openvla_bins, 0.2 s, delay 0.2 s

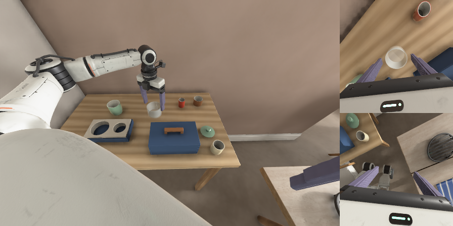R 332 176 217, 0 69 73, 85 38 -36, 128. L -89 -48 628, 0 69 73, 85 38 -36, 105. Base. Head 31 46. Camera 496, 0 -69 -73

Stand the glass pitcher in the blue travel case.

128 128 128 128 128 128 255 128 133 134 128 128 128 209 128 128 128 128 128
